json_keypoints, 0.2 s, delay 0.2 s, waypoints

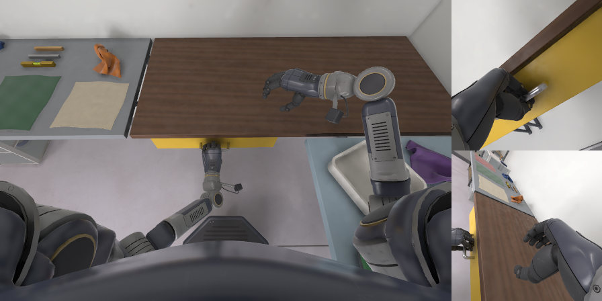R 481 -149 982, 21 33 -92, 49 78 39, 50, tips 15 14 124, 21 79 125, 4 80 125, -13 80 122, -28 82 109. L 474 38 701, 84 1 -55, -55 1 -84, 0, tips 13 -44 123, 21 -49 125, 4 -48 123, -12 -46 120, -27 -56 108. Base. Head 0 63. Camera 93 0 1413, 45 0 -89, 0 -100 0
{"right": {"points": [455.6, -188.9, 1092.8, 463.8, -176.8, 968.6, 498.1, -122.0, 996.1], "thumb": [15.3, 14.1, 124.0], "index": [21.2, 79.2, 125.4], "middle": [4.2, 79.5, 125.3], "ring": [-12.7, 80.4, 121.9], "little": [-27.8, 81.7, 109.4]}, "left": {"points": [373.4, 37.4, 767.1, 468.3, 38.4, 692.9, 479.2, 38.3, 709.6], "thumb": [13.1, -43.8, 122.7], "index": [20.5, -48.5, 124.7], "middle": [4.1, -48.1, 122.5], "ring": [-11.8, -45.8, 119.6], "little": [-27.0, -55.9, 108.5]}, "base": [0.0, 0.0, 0.000], "head": [0.001, 1.101]}

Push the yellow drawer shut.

{"right": {"points": [456.5, -189.7, 1092.4, 464.4, -177.9, 968.0, 498.7, -122.2, 995.8], "thumb": [15.7, 14.3, 124.3], "index": [20.5, 78.9, 125.3], "middle": [4.1, 79.6, 125.2], "ring": [-12.8, 80.2, 121.9], "little": [-27.8, 81.4, 109.5]}, "left": {"points": [382.9, 36.9, 771.6, 477.8, 38.0, 697.5, 488.8, 38.0, 714.2], "thumb": [19.6, -73.9, 106.1], "index": [19.0, -32.2, 116.0], "middle": [4.7, -45.4, 120.6], "ring": [-11.7, -45.6, 119.5], "little": [-27.0, -56.0, 108.5]}, "base": [-0.1, 0.0, 0.000], "head": [0.000, 1.101]}
